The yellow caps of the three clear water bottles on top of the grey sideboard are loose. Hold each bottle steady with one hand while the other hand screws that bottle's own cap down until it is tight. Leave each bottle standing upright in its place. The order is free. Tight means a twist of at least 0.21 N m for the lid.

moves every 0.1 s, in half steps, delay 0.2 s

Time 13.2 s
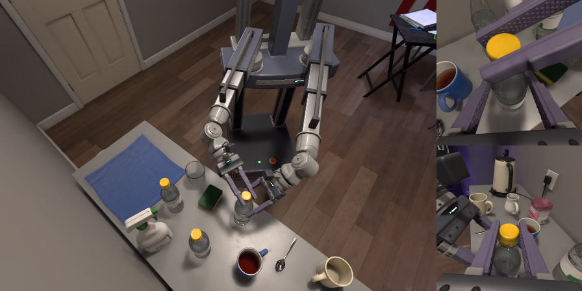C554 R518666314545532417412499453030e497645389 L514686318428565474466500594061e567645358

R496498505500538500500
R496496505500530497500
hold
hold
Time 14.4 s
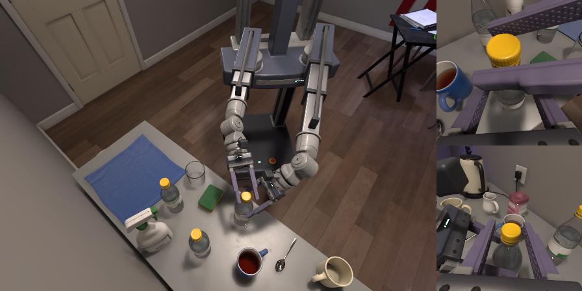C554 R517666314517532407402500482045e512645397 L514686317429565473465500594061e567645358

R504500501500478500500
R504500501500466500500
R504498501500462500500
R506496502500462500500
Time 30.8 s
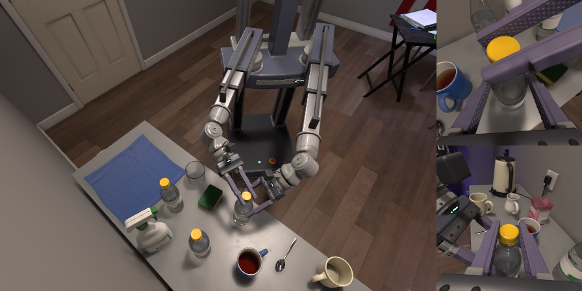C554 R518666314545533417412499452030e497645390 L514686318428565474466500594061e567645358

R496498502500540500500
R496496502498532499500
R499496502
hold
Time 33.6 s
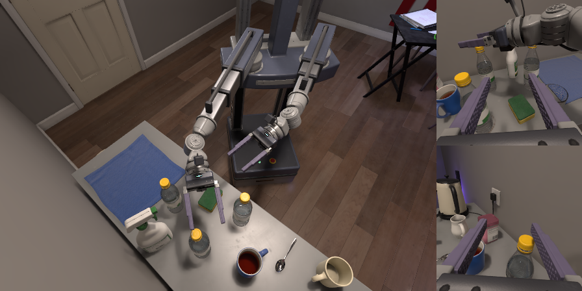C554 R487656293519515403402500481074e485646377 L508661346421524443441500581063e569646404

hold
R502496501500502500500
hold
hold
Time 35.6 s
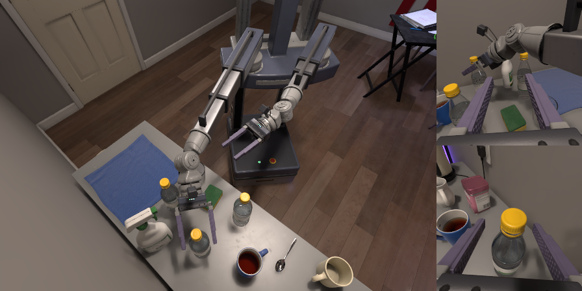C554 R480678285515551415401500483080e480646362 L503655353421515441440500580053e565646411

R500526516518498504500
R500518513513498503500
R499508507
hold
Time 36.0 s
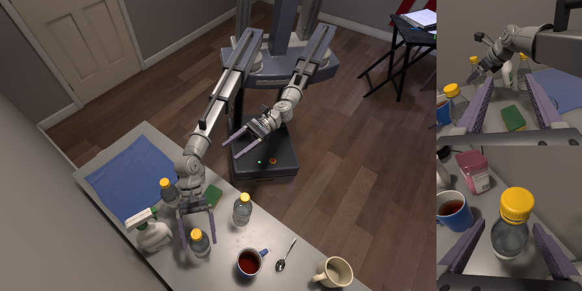C554 R479685287514562423402500483080e480646359 L503655353421515441440500580053e565646411

hold
R502496501500500500473
hold
hold
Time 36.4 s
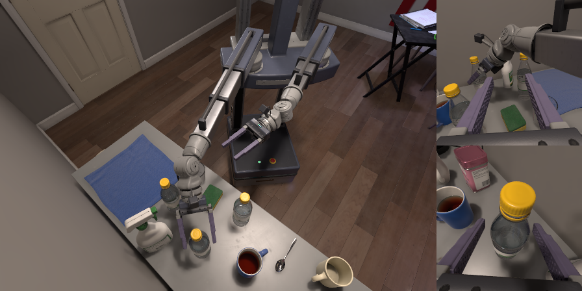C554 R479686288513564425402500482080e480646358 L503655353421515441440500580053e565646411

hold
hold
hold
hold
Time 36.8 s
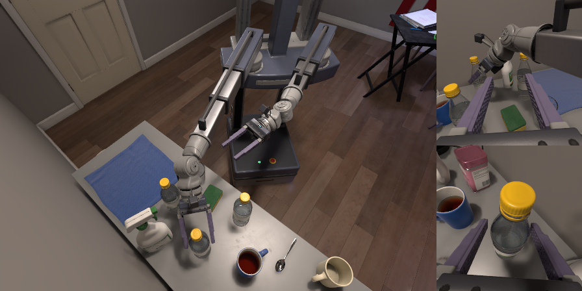C554 R479686288513564425402500482066e480646358 L503655353421515441440500580053e565646411

hold
hold
hold
R502494501500500500490 L502494501
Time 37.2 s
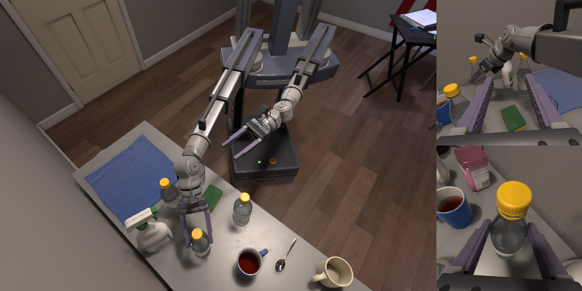C554 R479686288513564425402500482060e480646359 L503655353421515441440500580053e565646411

R502484501e500486497 L502484501e501486498
R502468501e500470497 L502468501e501470498
R502452501500500500500e500460500 L503452502e501460498
R502440501500500500490e499454504 L503442502e501454498
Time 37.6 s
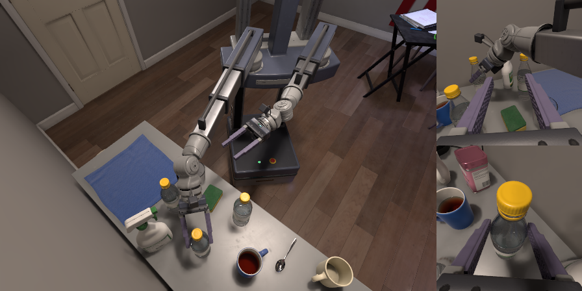C554 R479686288514565425402500482060e480645358 L503654353421515441440500580053e565645411

R502434501500500500490e498454509 L502436501e503454500
R502436504502500501490e499454507 L502440501e501454498
R502442504e499454504 L502446501e501454498
R502444501504500501500e499454502 L503446502e500454500
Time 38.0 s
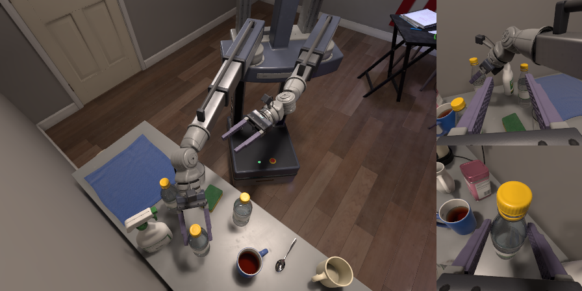C554 R479674288514563424402500482059e480635359 L503643352420513441440500580053e565635411

R502442501e499454502 L503444502e500454500
R502442501e500454503 L502444501e500454500
R503442502e500454503 L502446501e501454498
R503446502e500454500 L500450503e500454500
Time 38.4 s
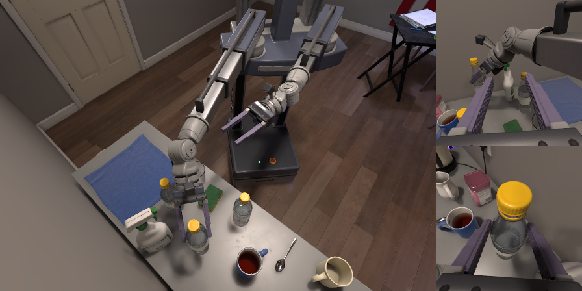C554 R479664288514563424402500482059e480625359 L503633353420513441440500580053e565625411

R503456502e501454496 L502460504e500454500
R502472501e499472494 L503474502e501472498
hold
L502500501
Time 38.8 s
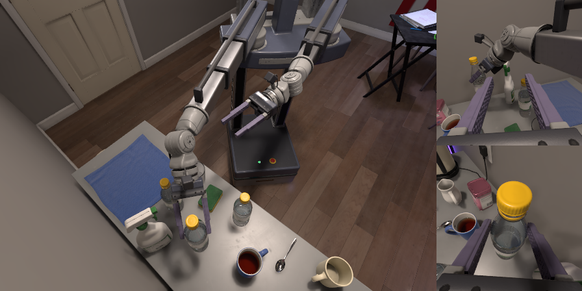C554 R479655288514565425402500482059e480615359 L503624353421515441440500580053e565615411

hold
hold
hold
R513496526500492500500 L504496501
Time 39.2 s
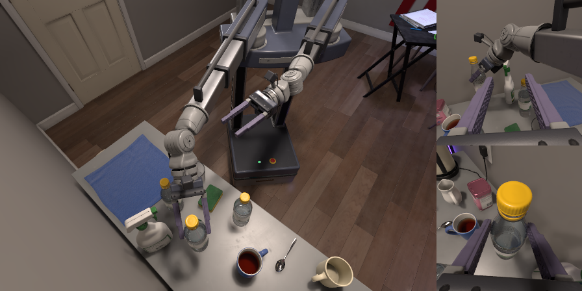C554 R479655288514565425402500482059e480614358 L503624353421515441440500580053e565614411

R526496551500484500500 L506498499
R538494578500476500500 L507498501
R544494593499470502500 L507498501500500500500
R545496602500468500500 L508500499
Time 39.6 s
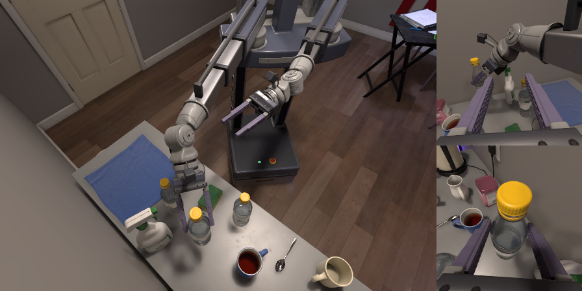C554 R482655294519565426403500475059e480614362 L503624352421515441440500580053e565614411

R543496600500468500500 L507500498500498500500
R542496602500468500500 L507500498
R539496602500470500500 L507500501500498500500
R544496603500470500500
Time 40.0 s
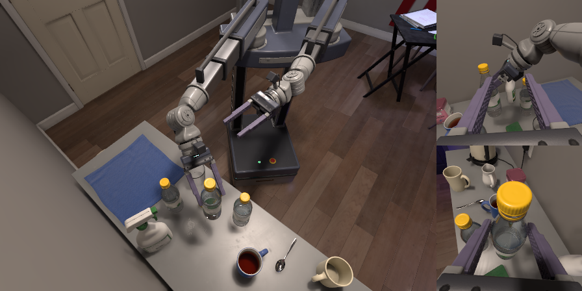C554 R491655314535565432411500454059e480614378 L504624352421516441440500580053e566614411

R545496602500470500500 L504498501500500500500
R548496601500470500500 L499498502
R546496597500472500500 L496496505
R541498583500476500500 L492494507499502502500
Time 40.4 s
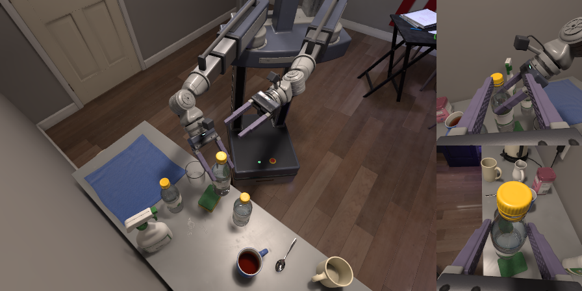C554 R499655335549565441423500436059e480614393 L505625352421516440440500580053e566614411

R532498566500480500500 L492494507
R520498536500488500500 L493494505499502502500
hold
hold
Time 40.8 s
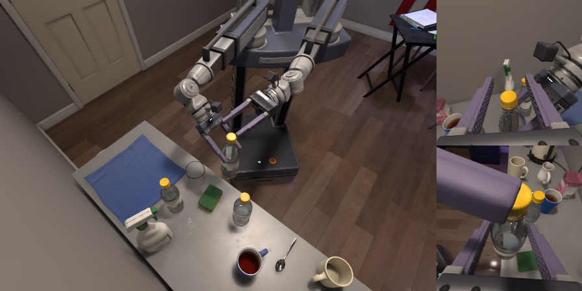C554 R507655351557565450434500425059e483614404 L503624353421515441440500580053e565614411

R502496501
hold
L501504498501496498500
L499516492505488494500
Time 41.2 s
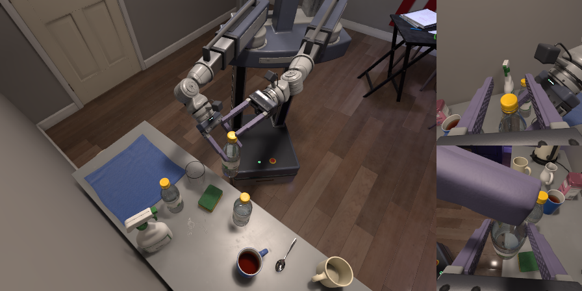C554 R507655351558565450435500424059e483614405 L503624353420515441441500580053e565614411

L498526486509482492500
L498530483510478490500
L499530489510476490494
L502528497510480490500
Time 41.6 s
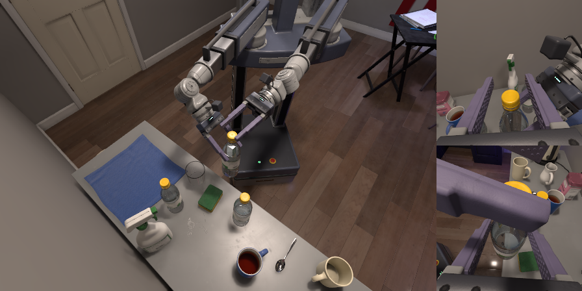C554 R507655352558565450435500424059e483614405 L502627351425520436435500576053e562614412

L508524503509486492500
L512520504508490493500
L510512503504492495500
L506506502
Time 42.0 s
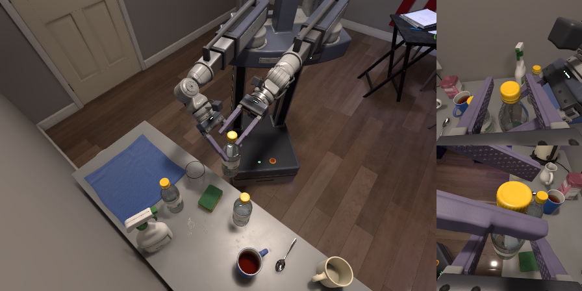C554 R507655352558565450435500424059e483614405 L502633350437530428425500566048e556614415

hold
L502500501500500500500
hold
hold
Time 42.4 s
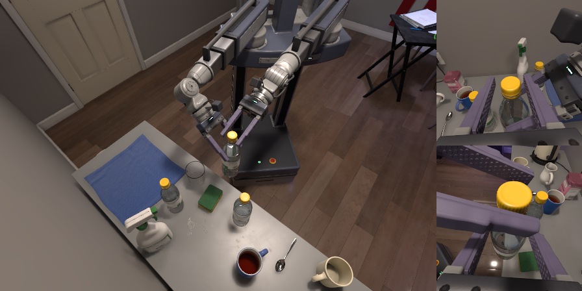C554 R507655352558565450435500424059e483614405 L503635350440533427423500564047e555614416

hold
L502498501500500500481
hold
hold
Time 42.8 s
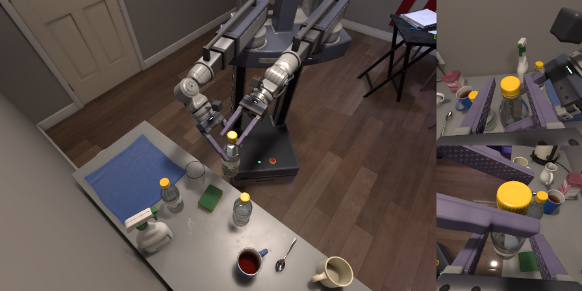C554 R507655352558565450435500424059e483614405 L503635350440533427423500564047e555614416

hold
hold
hold
L504496501499500502493
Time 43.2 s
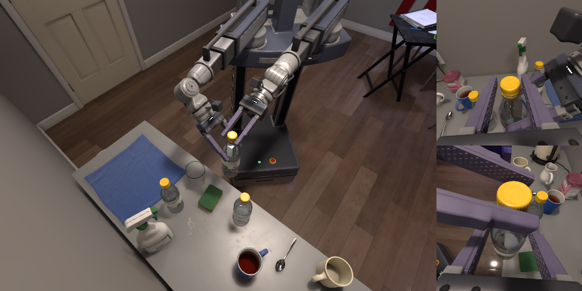C554 R507655352558565450435500424059e483614405 L503635350440533427423500564035e555614416

hold
L503498500500504500500
L502498501500516500500
L500498503500526500500
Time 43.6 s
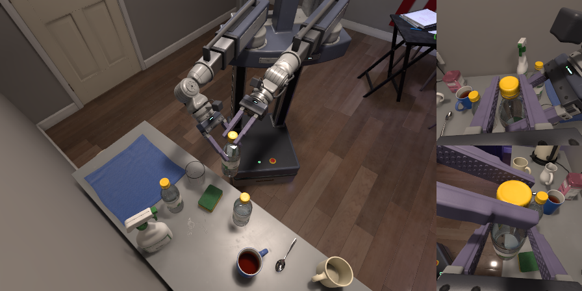C554 R507655352558564450435500424059e483614405 L503635350439533428423500564031e555614416

L499498504500534500500
L498498506500540500500
L498498506500542500500
L499498507500542500500
